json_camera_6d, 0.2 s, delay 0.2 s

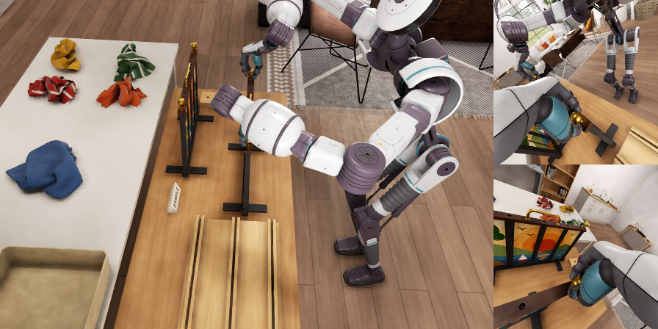R 20 -380 1997, -4 74 67, -69 -51 52, 14, tips 23 41 152, 33 74 153, 9 77 153. L 3 -89 1672, -4 74 67, -46 58 -67, 15, tips 18 -40 152, 33 -78 155, 9 -73 153. Base. Camera 1453, 4 -74 -67
{"right": {"position": [0.020, -0.380, 1.997], "rotation": [-0.723, 0.441, -0.532, -0.689, -0.509, 0.516], "gripper": 0.014, "thumb": [0.023, 0.041, 0.152], "index": [0.033, 0.074, 0.153], "middle": [0.009, 0.077, 0.153]}, "left": {"position": [0.003, -0.089, 1.672], "rotation": [0.886, 0.340, -0.316, -0.463, 0.584, -0.667], "gripper": 0.015, "thumb": [0.018, -0.040, 0.152], "index": [0.033, -0.078, 0.155], "middle": [0.009, -0.073, 0.153]}, "base": [0.000, 0.000, 0.000]}

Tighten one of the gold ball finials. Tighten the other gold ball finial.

{"right": {"position": [0.023, -0.384, 1.997], "rotation": [-0.778, 0.402, -0.484, -0.628, -0.542, 0.559], "gripper": 0.000, "thumb": [0.029, 0.065, 0.144], "index": [0.031, 0.063, 0.149], "middle": [0.008, 0.064, 0.148]}, "left": {"position": [0.005, -0.090, 1.670], "rotation": [0.846, 0.381, -0.373, -0.532, 0.551, -0.643], "gripper": 0.000, "thumb": [0.026, -0.060, 0.146], "index": [0.030, -0.059, 0.148], "middle": [0.009, -0.067, 0.151]}, "base": [0.000, 0.000, 0.000]}
